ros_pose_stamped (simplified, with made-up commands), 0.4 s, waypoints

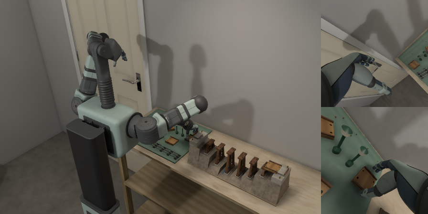R 556 -134 891, 1 0 -100, 100 -5 1, 67, tips 13 0 104, 20 80 106, 5 79 105, -8 34 55. L 482 327 1309, 0 0 -100, -100 0 0, 81, tips 13 10 103, 18 -89 104, 3 -89 105, -11 -90 102. Base. Camera -802 -1002 2092, 66 54 -52, 60 -80 -6
right_pose: {position: {x: 0.5563, y: -0.1338, z: 0.8906}, orientation: {x: 0.725, y: 0.689, z: 0.003, w: 0.002}}
right_gripper: {position: 0.0671}
right_thumb: {thumb_x: 0.0129, thumb_y: 0.0000, thumb_z: 0.1044}
right_index: {index_x: 0.0199, index_y: 0.0801, index_z: 0.1056}
right_middle: {middle_x: 0.0055, middle_y: 0.0793, middle_z: 0.1053}
right_ring: {ring_x: -0.0082, ring_y: 0.0335, ring_z: 0.0550}
left_pose: {position: {x: 0.4822, y: 0.3271, z: 1.3091}, orientation: {x: 0.707, y: -0.707, z: 0.000, w: 0.000}}
left_gripper: {position: 0.0806}
left_thumb: {thumb_x: 0.0126, thumb_y: 0.0103, thumb_z: 0.1033}
left_index: {index_x: 0.0178, index_y: -0.0890, index_z: 0.1043}
left_middle: {middle_x: 0.0033, middle_y: -0.0895, middle_z: 0.1053}
left_ring: {ring_x: -0.0106, ring_y: -0.0901, ring_z: 0.1021}
base: {forward: 0.0000, left: 0.0000, turn_left: 0.000}

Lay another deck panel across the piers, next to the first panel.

right_pose: {position: {x: 0.5565, y: -0.1331, z: 0.8725}, orientation: {x: 0.725, y: 0.689, z: -0.003, w: 0.002}}
right_gripper: {position: 0.0513}
right_thumb: {thumb_x: 0.0129, thumb_y: 0.0095, thumb_z: 0.1043}
right_index: {index_x: 0.0199, index_y: 0.0743, index_z: 0.1056}
right_middle: {middle_x: 0.0055, middle_y: 0.0713, middle_z: 0.1053}
right_ring: {ring_x: -0.0081, ring_y: 0.0335, ring_z: 0.0551}
left_pose: {position: {x: 0.4822, y: 0.3273, z: 1.3090}, orientation: {x: 0.707, y: -0.707, z: -0.001, w: 0.000}}
